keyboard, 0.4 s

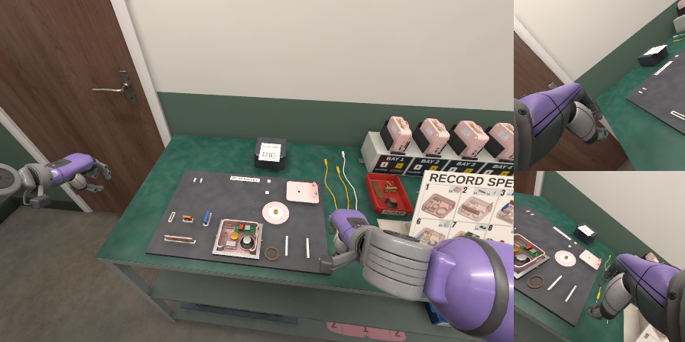R 175 474 248, 1 99 10, 7 -10 99, 26, tips 15 18 125, 15 75 125, 6 44 74, -10 40 66. L -431 463 423, 10 95 30, -30 32 -90, 10, tips 15 -29 124, 15 -64 125, 6 -44 74, -10 -40 66. Base. Head 5 45. Camera 622, 0 70 71, 100 0 0

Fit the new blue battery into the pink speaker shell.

R> a23 f7 w14 k3 q13 l1 L> d59 f13 s6 k5 q2 j1 z19 thumb -1 12 0 index -1 -13 0
